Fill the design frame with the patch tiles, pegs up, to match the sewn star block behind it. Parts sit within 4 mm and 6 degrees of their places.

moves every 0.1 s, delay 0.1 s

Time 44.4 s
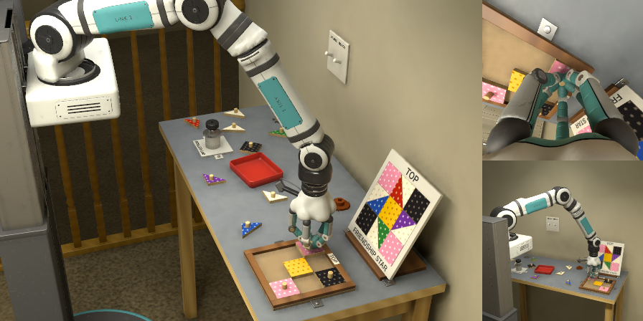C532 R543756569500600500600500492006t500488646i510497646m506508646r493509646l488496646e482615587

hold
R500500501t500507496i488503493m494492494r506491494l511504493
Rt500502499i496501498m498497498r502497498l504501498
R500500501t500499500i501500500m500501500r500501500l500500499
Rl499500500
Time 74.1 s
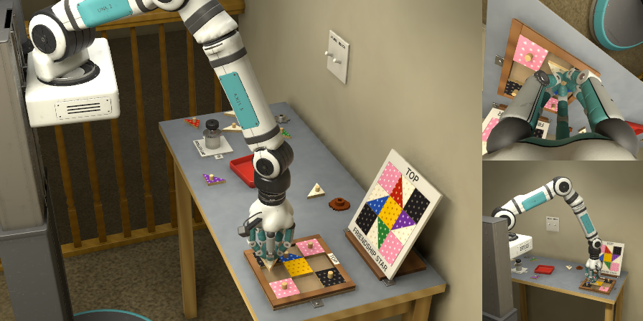C532 R518749548500600500506500600006t500489647i512496646m507510648r494509647l491497647e470600574

R499507501
R499502501500500499500
hold
hold
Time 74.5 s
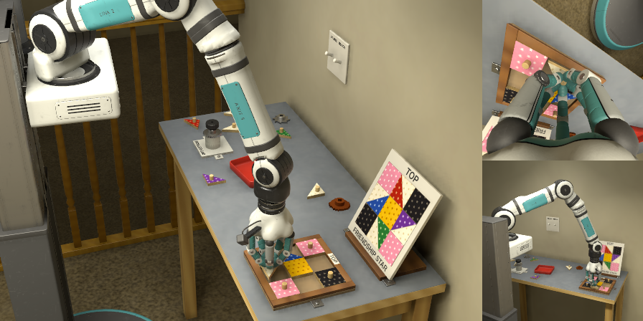C532 R518754548500600500508500600006t500489647i512496646m507510648r494509647l491497647e472603573

Rt500513493i485506490m489485489r511486490l516507489
hold
hold
hold
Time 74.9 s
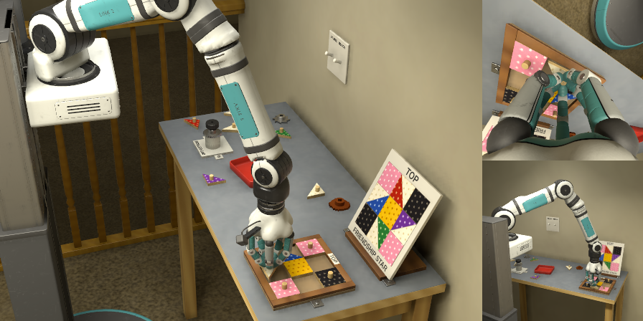C532 R518754548500600500508500600006t500490647i512497646m507510648r494509648l491498647e472603573

R499499501
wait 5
R499499500500502500500
R500501500500503500500
R500503500
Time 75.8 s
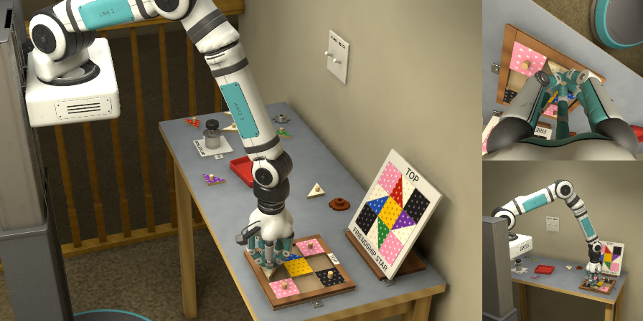C532 R518754548500600500510500600006t500490647i512497646m507510648r494509648l491498647e472604573

R499504500
R499504500
R499504501
R498504501
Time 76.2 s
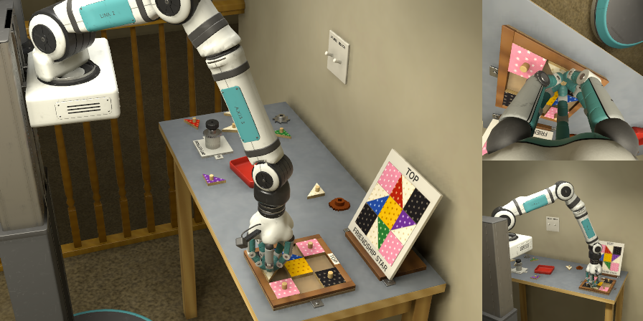C532 R518756548500600500511500599006t500490647i512497646m507510648r494509648l491498647e472605572

R498502501
R498500501
hold
R499500501
